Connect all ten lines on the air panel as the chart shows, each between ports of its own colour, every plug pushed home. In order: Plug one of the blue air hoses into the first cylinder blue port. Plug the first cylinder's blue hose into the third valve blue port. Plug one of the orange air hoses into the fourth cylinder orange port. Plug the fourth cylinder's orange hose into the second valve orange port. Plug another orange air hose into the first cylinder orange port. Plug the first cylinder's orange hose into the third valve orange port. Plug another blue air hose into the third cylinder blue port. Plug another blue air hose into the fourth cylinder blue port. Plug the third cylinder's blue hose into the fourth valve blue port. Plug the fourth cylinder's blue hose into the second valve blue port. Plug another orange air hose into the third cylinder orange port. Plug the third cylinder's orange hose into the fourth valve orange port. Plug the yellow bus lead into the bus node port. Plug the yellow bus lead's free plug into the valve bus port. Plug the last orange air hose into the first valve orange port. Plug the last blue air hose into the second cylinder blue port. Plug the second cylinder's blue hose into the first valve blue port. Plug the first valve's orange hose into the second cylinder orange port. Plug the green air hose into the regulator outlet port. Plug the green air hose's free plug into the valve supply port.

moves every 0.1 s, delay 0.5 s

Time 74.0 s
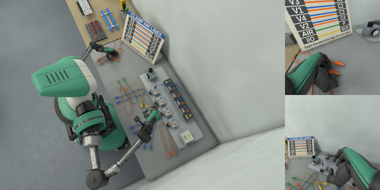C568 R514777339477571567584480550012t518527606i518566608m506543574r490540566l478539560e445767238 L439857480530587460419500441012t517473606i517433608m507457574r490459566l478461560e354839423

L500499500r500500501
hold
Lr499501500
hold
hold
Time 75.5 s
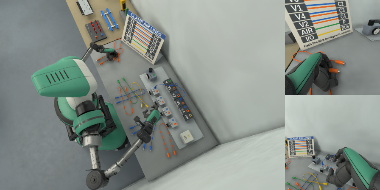C568 R514777338477571567584480550012t518527606i518566608m506543574r490540566l478539560e445767238 L439859480530587460419500441007t518469606i518437608m507457574r490460566l478461560e354839422

Li504519488m500500497r500500497l501500497
Lm500500497r500500497l500500498
Lt502481488i504519488m500500497l500500498
L500501500t502480487i504520487m500500497r500500497l500500498
Lt501483490i504518490m500500497l500499498
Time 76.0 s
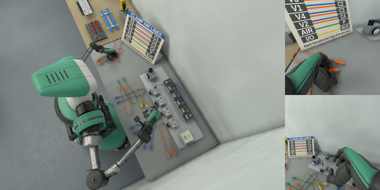C568 R514777338477571567584480550012t518527606i518566608m506543574r490540566l478539560e445767238 L439859480530587460419500441001t517466605i519442607m507457573r490460564l479461558e354839422

Lt501487493i503514493m500500497r500499497l500499498
Lt500485491i503516491m500500497l500499498
Lt501483489i504518489m500500497l500499498
Lt501481488i504519488m500499498r499499499
Lt502479486i505521486l500499499
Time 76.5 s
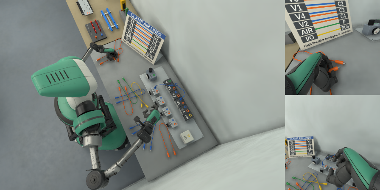C568 R514777339477571567584480550012t518527606i518566608m506543574r490540566l478539560e445767238 L439860480530587460419500441000t519464606i519443607m507457568r491460560l479460554e354839422

Lm500499499r499499499
Lr500498499
hold
hold
L500498500
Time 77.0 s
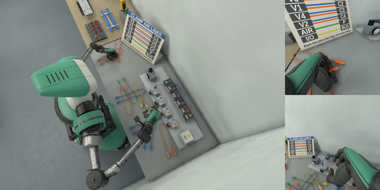C568 R514777338477571567584480550012t518527606i518566608m506543574r490540566l478539560e445767238 L439860480530587460419500441000t519464606i519443608m507456564r490459557l478459551e354839422

L500495499
L501488498
L502481497501501501500
L506474493503503502500
L511469487505505503500
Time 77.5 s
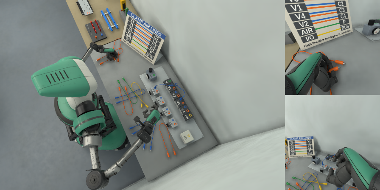C568 R514777338477571567584480550012t518527606i518566608m506543574r490540566l478539560e445767238 L439860480530587460419500441000t519464606i518443608m507455563r490457556l478458551e354839422

L517464481507507504500
L521463476509509505500
L524465471511510506500
L526470468511511506500
L529477465512511505500
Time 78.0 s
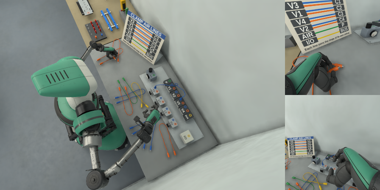C568 R514777339477571567584480550012t518527606i518566608m506543574r490540566l478539560e445767238 L440852479528588461418500443000t519464606i518443608m507455563r490457556l478458551e354838425

L531483463512510505500e525493527
L532486461512510504500e531493526
L532486461512511504500e538492525
L531483461512511503500
L530478462512510503500
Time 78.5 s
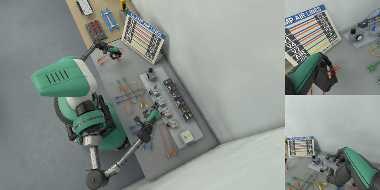C568 R514777339477571567584480550012t518527606i518566608m506543574r490540566l478539560e445767238 L451835466513595473410500456000t519464606i518443608m507455563r490457556l478458551e358835439

L526478466511509502500
L522480472509508501500
L516486480506506501500
L510491487504504501500
L504495493
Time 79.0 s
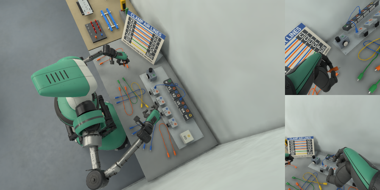C568 R514777339477571567584480550012t518527606i518566608m506543574r490540566l478539560e445767238 L467827448502600495403500474000t519464606i518443608m507455563r490457556l478458551e376830452

L501498498
hold
hold
hold
B500500497
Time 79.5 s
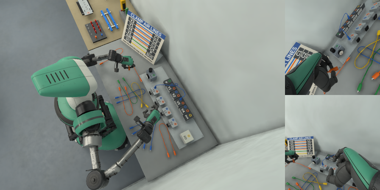C568 R514778339477571567584480550012t518527606i518566608m506543574r490540566l478539560e445767238 L477818435498599510401500486000t519464606i518443608m507455563r490457556l478458551e397825456

B499500487
B497499472
B496499458
B495499446
B493499436
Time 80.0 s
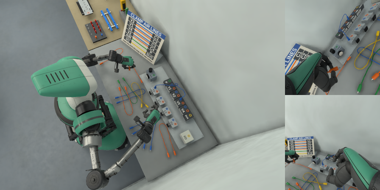C568 R514777339477571567584480550012t518527606i518566608m506543574r490540566l478539560e445767238 L478818435499599510401500487000t519464606i518443608m507455563r490457556l478458551e398825456

B492498428
B493498425
B493498425
B493498428
B493499433
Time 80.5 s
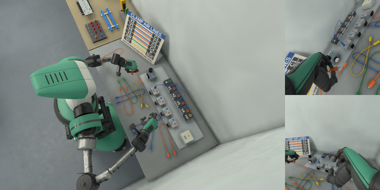C568 R511777324485571569589480540012t518527606i518566608m506543574r490540566l478539560e430767232 L485818424500599510400500498000t519464606i518443608m507455563r490457556l478458551e408825454

B494499443
B496499455
B497499469
B498500484
hold
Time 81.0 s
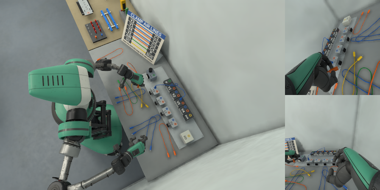C568 R496778292503571571597480515012t518527606i518566608m506543574r490540566l478539560e394767224 L497818395502599510403500524000t519464606i518443608m507455563r490457556l478458551e431825444

hold
hold
hold
hold
hold
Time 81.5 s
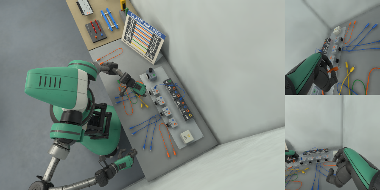C568 R484778276513571569598480501012t518527606i518566608m506543574r490540566l478539560e373767224 L500818378504599509408500538000t519464606i518443608m507455563r490457556l478458551e442825437

hold
L502501495502501499500
L506502489504503498500
L511503478507506497500
L516505468509509495500
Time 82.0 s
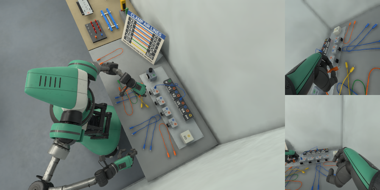C568 R484777277513571569598480501012t518527606i518566608m506543574r490540566l478539560e373767224 L500818378504599509408500538000t519464606i518443608m507455563r490457556l478458551e442825437

L521507459512511493500
L524508453514513491500
L525508450514514490500
L525508451514514489500
L526508454513514488500
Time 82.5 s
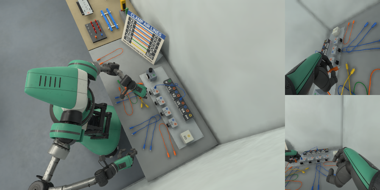C568 R484777277513571569598480501012t518527606i518566608m506543574r490540566l478539560e373767224 L503819374507599515409500542000t519464606i518443608m507455563r490457556l478458551e445824434

L529507458512515487500
L534503466512515486500
L538498475511514486500
L541490483510514486500
L543484488510515485500
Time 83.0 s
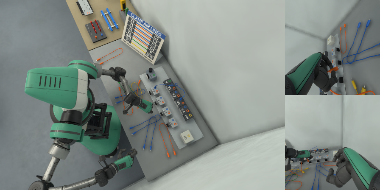C568 R484778277513571569598480501012t518527606i518566608m506543574r490540566l478539560e373767224 L516823351526590535421499561000t519464606i518443608m507455563r490457556l478458551e458818419

L543485491509515484500
L541492492508514484500
L538508494507514484500
L536522495506514484500
L532533497505511487500
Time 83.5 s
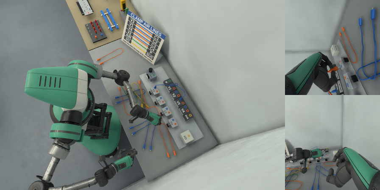C568 R484778277513571569598480501012t518527606i518566608m506543574r490540566l478539560e373767224 L535822336554572543438499579000t519464606i518443608m507455563r490457556l478458551e465811409

L527536499503508490500
L520532501501506494500
L514525503e499503497
L508516503
L505509503500500500500
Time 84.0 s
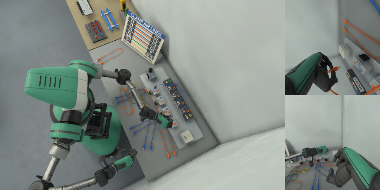C568 R484777277513571569598480501012t518527606i518566608m506543574r490540566l478539560e373767224 L557821331581547536459500591000t519464606i518443608m507455563r490457556l478458551e468807409

hold
L500501500
hold
L500500500
hold
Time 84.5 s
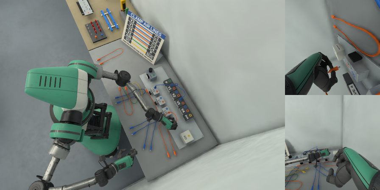C568 R484778277513571569598480501012t518527606i518566608m506543574r490540566l478539560e373767224 L568835332588537530467500594000t519464606i518443608m507455563r490457556l478458551e467809406

L501502501500500499500
L502504501
L502505501500500499500
L503504500
L502504500500500499500
L502504501500500498500
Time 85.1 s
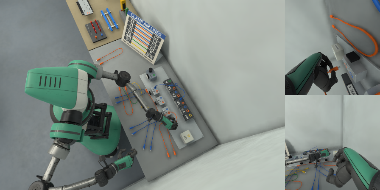C568 R484777277513571569598480501012t518527606i518566608m506543574r490540566l478539560e373767224 L568836332588537531467500594000t519464606i518443608m507455563r490457556l478458551e466809406

L501504501
L501504500
L500505500
L499505500
L499504500
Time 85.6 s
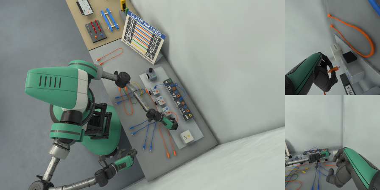C568 R484777277513571569598480501012t518527606i518566608m506543574r490540566l478539560e373767224 L569839332588536531467500594000t519464606i518443608m507455563r490457556l478458551e466810405

L500504500
L500505500499500501500
L499506500499500503500
L499507500
L500508500t502479486i505521484
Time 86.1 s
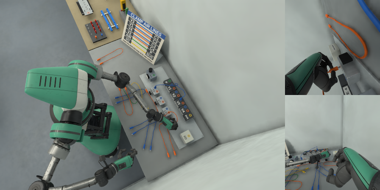C568 R484777277513571569598480501012t518527606i518566608m506543574r490540566l478539560e373767224 L570841332589535531467501594000t519464606i518443608m507455563r490457556l478458551e465812404

L500509500
L500510501
L500511502
L501512501
L500511501
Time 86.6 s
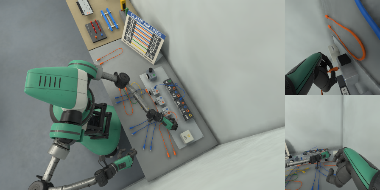C568 R484777277513571569598480501012t518527606i518566608m506543574r490540566l478539560e373767224 L570843332588537530467501594000t518464606i518443608m507455563r490457556l478458551e465812403

L500513501
L500514501
L501501500500500500500
hold
hold
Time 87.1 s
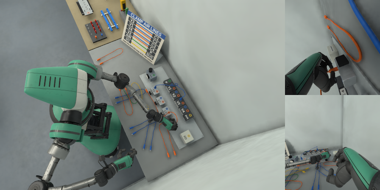C568 R483777277513571569598480501012t518527606i518566608m506543574r490540566l478539560e373767224 L570844332588537530467501595000t517464606i518443608m507455563r490457556l478458551e465812403

hold
hold
hold
L500501500501500501500t503483490i503516489
Lt501494497i501506497
